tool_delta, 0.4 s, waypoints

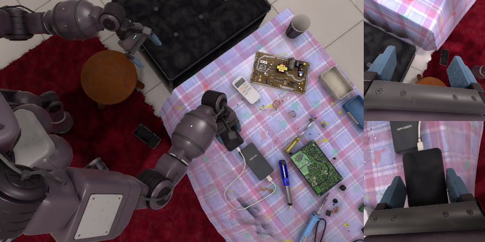R 178 998 84, 39 74 -56, -82 0 -57, 72. L -120 916 368, 58 70 -42, -59 0 -81, 94. Camera 1058, 0 99 13, 100 0 0

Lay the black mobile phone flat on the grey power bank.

R583476580500500499488 L500500500
